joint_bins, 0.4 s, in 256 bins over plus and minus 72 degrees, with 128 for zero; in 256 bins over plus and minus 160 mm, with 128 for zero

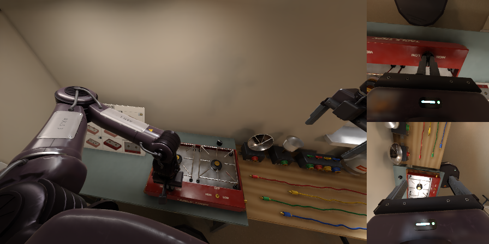R joints 155 31 -146 96 -74 49 -162, 488 -272 417, 0 0 -100, -90 -44 0, 110. L joints 89 46 -113 134 -74 -17 8, 289 154 106, 0 0 -100, -20 98 0, 9. Torso joints 781. Base. Camera 130 29 695, 66 26 -70, 36 -93 0

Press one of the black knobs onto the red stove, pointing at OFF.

128 128 128 127 128 128 128 255 127 128 127 127 129 127 127 0 127 128 128 128
